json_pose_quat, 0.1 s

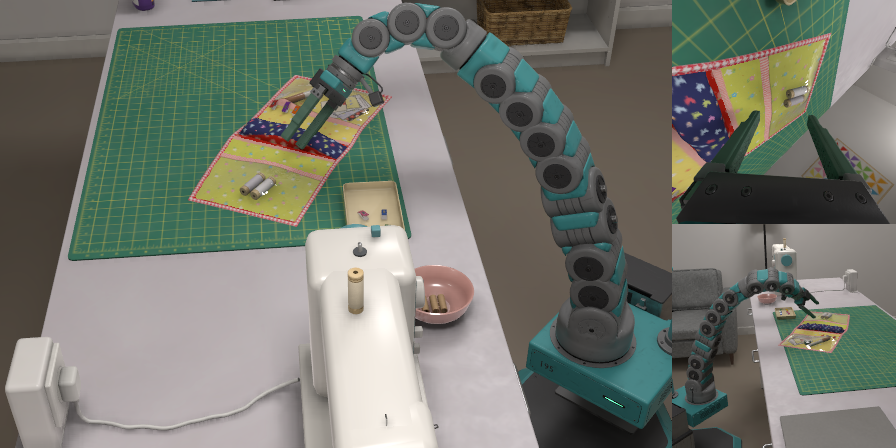R 419 -505 976, 70 -21 -68, 71 22 67, 70. Camera 1549 587 1975, -59 -52 -61, -65 76 -2
{"arm": {"position": [0.419, -0.505, 0.976], "rotation": [0.367, 0.602, 0.690, 0.165], "gripper": 0.070}}

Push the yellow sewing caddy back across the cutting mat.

{"arm": {"position": [0.428, -0.508, 0.962], "rotation": [0.328, 0.605, 0.718, 0.108]}}
